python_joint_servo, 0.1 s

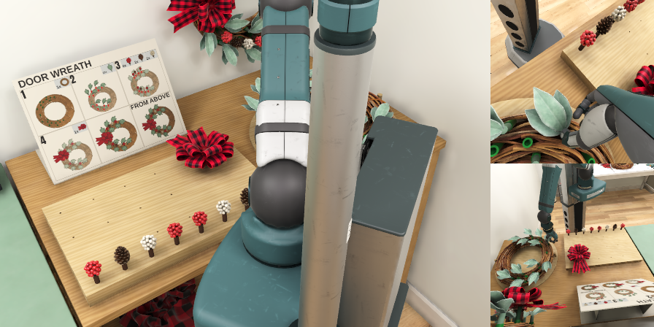R joints 68 49 94 36 -131, 224 -510 55, -28 -54 -80, 37 70 -61, 3, tips 15 39 123, 17 70 107, 6 43 74. Torso joints 716. Base. Camera -165 583 940, 34 -69 -64, -91 -42 -3
arm.servo_j([1.194, 0.860, 1.649, 0.624, -2.284])
arm.gripper.move(0.003)
arm.move_thumb(0.015, 0.039, 0.123)
arm.move_index(0.017, 0.070, 0.107)
arm.move_middle(0.006, 0.043, 0.074)
torso.move(0.716)
base.move(0.000, 0.000, 0.000)

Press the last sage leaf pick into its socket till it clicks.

arm.servo_j([1.188, 0.835, 1.640, 0.668, -2.279])
arm.gripper.move(0.000)
arm.move_thumb(0.016, 0.045, 0.121)
arm.move_index(0.017, 0.071, 0.107)
arm.move_middle(0.005, 0.043, 0.075)
